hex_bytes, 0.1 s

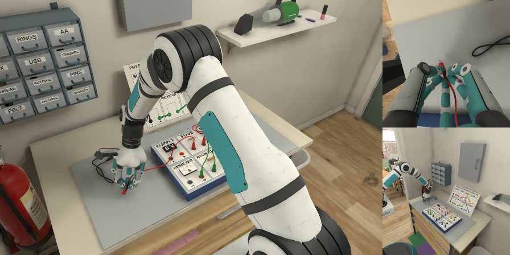R -206 750 619, -15 96 -25, 49 29 82, 10, tips 0 -20 147, 17 -5 146, 7 7 147, -7 7 147, -17 -6 146. Base. Camera 811, 1 63 77, 100 -1 0

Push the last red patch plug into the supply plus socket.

800800800800800800F31800800800800800800800800800800800800800800800800800800
